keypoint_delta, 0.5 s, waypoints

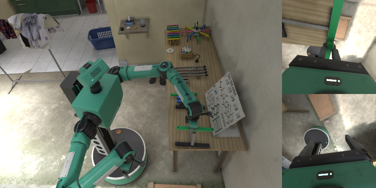R -180 1085 410, 0 100 0, -32 0 -95, 110. L 200 1098 645, 0 100 0, -13 0 -99, 19. Base. Camera 1340, -8 75 66, 99 11 0

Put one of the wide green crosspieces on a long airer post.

R500499501500501501500501501 L500513499503501518497501481 B500500500
